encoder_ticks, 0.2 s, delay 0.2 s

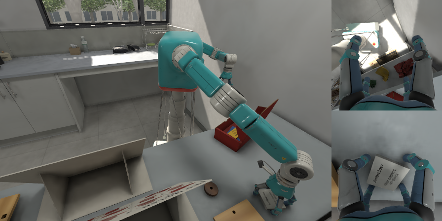R joints 45 73 -79 42 114 -60 -14, 395 -694 12, 0 0 -100, 97 -25 0, 92, tips 0 -52 123, 52 0 123, 0 53 123, -53 0 123. L joints 58 33 -63 113 -113 99 128, 359 100 115, 0 1 -100, 74 68 1, 126, tips 0 73 123, 73 0 123, 0 -73 123, -73 0 123. Torso joints 497. Base. Camera 13 -1026 630, -8 82 -57, 99 10 0
2564,2876,1144,2525,3344,1363,1891,92,0,-52,123,52,0,123,0,53,123,-53,0,123,2712,2422,1331,3337,762,3177,3501,126,0,73,123,73,0,123,0,-73,123,-73,0,123,497,0,0,2048

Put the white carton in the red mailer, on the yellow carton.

2563,2871,1144,2517,3344,1360,1887,74,0,-44,123,39,0,122,0,39,122,-39,0,122,2713,2421,1331,3336,763,3178,3501,126,0,72,123,73,0,123,0,-72,123,-73,0,123,497,0,0,2048
